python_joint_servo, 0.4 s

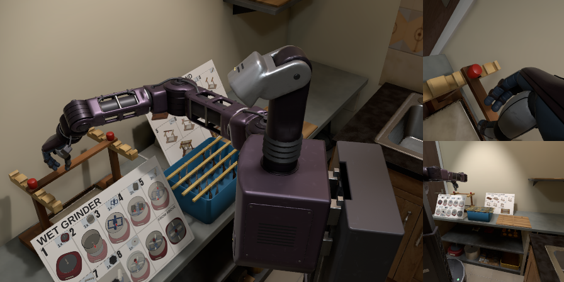R joints 82 45 -81 84 56 -71 47, 619 -236 309, -5 -8 -100, 99 -11 -4, 20, tips 13 22 104, 20 54 106, 5 54 105, -8 33 56, -18 33 50. Torso joints 802. Base. Camera 89 609 1079, 11 -79 -60, -99 -14 1
arm.servo_j([1.433, 0.788, -1.421, 1.465, 0.973, -1.237, 0.820])
arm.gripper.move(0.020)
arm.move_thumb(0.013, 0.022, 0.104)
arm.move_index(0.020, 0.054, 0.106)
arm.move_middle(0.005, 0.054, 0.105)
arm.move_ring(-0.008, 0.033, 0.056)
arm.move_little(-0.018, 0.033, 0.050)
torso.move(0.802)
base.move(0.000, 0.000, 0.000)

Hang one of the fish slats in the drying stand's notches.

arm.servo_j([1.362, 1.117, -1.401, 1.913, 0.866, -1.307, 1.035])
arm.gripper.move(0.013)
arm.move_thumb(0.013, 0.028, 0.103)
arm.move_index(0.020, 0.052, 0.105)
arm.move_middle(0.005, 0.052, 0.105)
arm.move_ring(-0.008, 0.033, 0.055)
arm.move_little(-0.017, 0.033, 0.049)
